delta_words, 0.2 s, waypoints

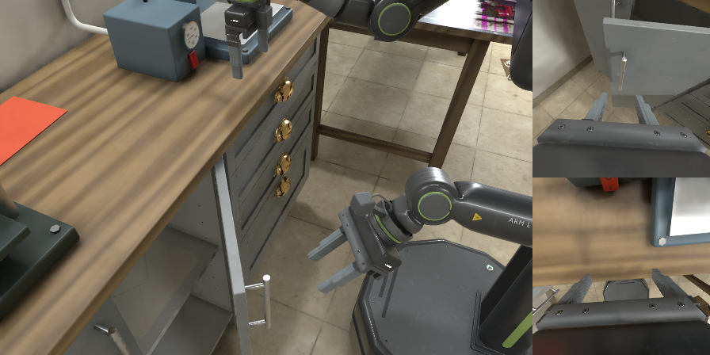R -40 443 801, 0 100 0, 42 0 91, 110. L 81 583 372, -70 71 -12, -17 0 98, 50. Camera 1344, -1 71 71, 100 2 0

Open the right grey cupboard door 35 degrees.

done
